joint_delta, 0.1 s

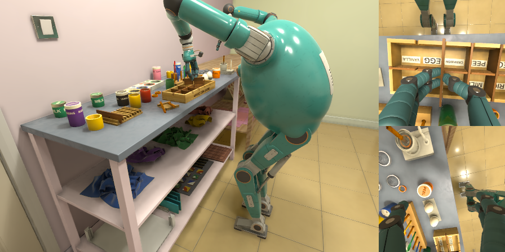R joints 144 109 -96 120 -65 101 52, 371 -364 1042, 0 0 -100, -99 17 0, 126, tips 0 -75 146, 12 74 147, -12 74 147. L joints 141 51 -109 106 -54 67 155, 424 51 923, -15 -4 -99, 6 100 -5, 0, tips 0 9 144, 12 -8 146, -12 -8 146. Torso joints 399. Base. Camera -121 1109 1167, 44 -80 -41, -88 -47 -3

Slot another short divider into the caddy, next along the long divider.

Rt500500500i500500500m500500500 L485492500486507504489500t500482490i500515493m500515493 B500500500
